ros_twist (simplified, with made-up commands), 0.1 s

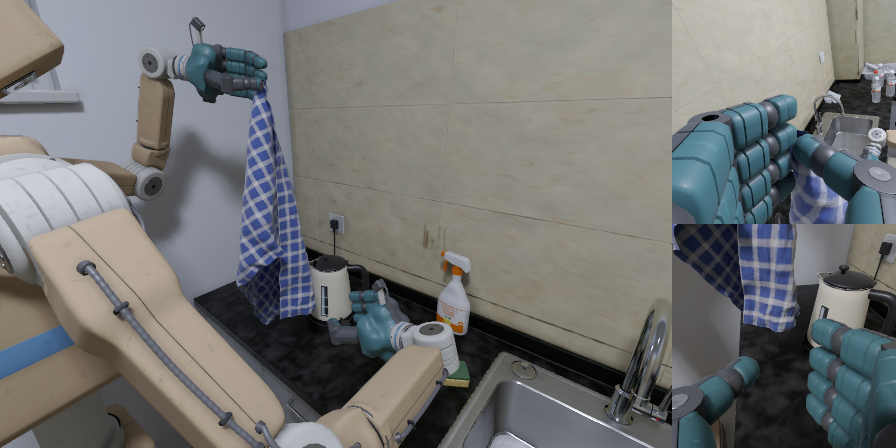R 497 -277 1025, 30 90 -31, 95 -32 -1, 50, tips 0 -39 180, 43 37 183, 14 37 183, -14 37 183, -43 37 183. L 536 4 1581, 41 -89 -20, -90 -36 -25, 0, tips 0 23 176, 43 2 181, 14 2 181, -14 2 181, -43 2 181. Camera -59 -652 1515, 76 55 -34, 58 -81 -3

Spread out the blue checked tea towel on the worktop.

right_twist: {linear: {x: -0.020, y: 0.009, z: -0.009}, angular: {x: 0.08, y: -0.03, z: -0.18}}
right_gripper: {position: 0.050}
right_thumb: {thumb_x: 0.000, thumb_y: 0.000, thumb_z: 0.000}
right_index: {index_x: 0.000, index_y: 0.000, index_z: 0.000}
right_middle: {middle_x: 0.000, middle_y: 0.000, middle_z: 0.000}
right_ring: {ring_x: 0.000, ring_y: 0.000, ring_z: 0.000}
right_little: {little_x: 0.000, little_y: 0.000, little_z: 0.000}
left_twist: {linear: {x: 0.008, y: -0.043, z: 0.001}, angular: {x: 0.01, y: 0.01, z: 0.08}}
left_gripper: {position: 0.000}
left_thumb: {thumb_x: 0.000, thumb_y: 0.000, thumb_z: 0.000}
left_index: {index_x: 0.000, index_y: 0.000, index_z: 0.000}
left_middle: {middle_x: 0.000, middle_y: 0.000, middle_z: 0.000}
left_ring: {ring_x: 0.000, ring_y: 0.000, ring_z: 0.000}
left_little: {little_x: 0.000, little_y: 0.000, little_z: 0.000}
